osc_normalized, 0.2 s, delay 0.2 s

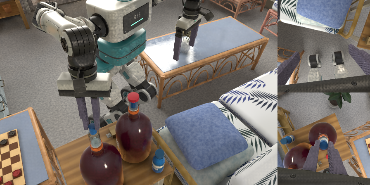R 455 -594 1006, 11 -14 -98, -80 -60 0, 21. L 440 -21 950, 0 0 -100, 0 -100 0, 128. Base. Camera 801 -813 1539, -43 55 -72, 78 62 1

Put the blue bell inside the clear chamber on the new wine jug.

[-0.003, 0.005, -0.024, 0.000, 0.000, 0.000, 1.00, 0.000, 0.000, 0.000, 0.000, 0.000, 0.000, -1.00, 0.000, 0.000, 0.000]
